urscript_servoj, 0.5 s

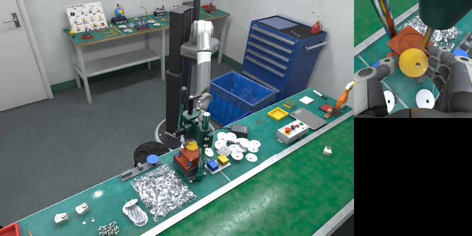R joints 61 65 2 84 45 -25 67, 417 -718 898, 18 -72 -67, -96 -26 2, 68, tips 0 -45 175, 30 40 178, 0 46 178, -30 40 178. Torso joints 890. Base. Camera 874 -1707 1937, -39 68 -62, 86 52 3
servoj([1.0682, 1.1404, 0.0433, 1.4685, 0.7809, -0.4280, 1.1712])
rq_move(142)
set_thumb([0.000, -0.045, 0.175])
set_index([0.030, 0.040, 0.178])
set_middle([0.000, 0.046, 0.178])
set_ring([-0.030, 0.040, 0.178])
set_torso([0.890])
set_base([0.000, 0.000, 0.0000])

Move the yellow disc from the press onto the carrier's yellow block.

servoj([1.0640, 1.1237, 0.0417, 1.4864, 0.7856, -0.4303, 1.1716])
rq_move(167)
set_thumb([0.000, -0.044, 0.176])
set_index([0.030, 0.041, 0.178])
set_middle([0.000, 0.041, 0.178])
set_ring([-0.030, 0.041, 0.178])
set_base([0.000, 0.000, -0.0002])
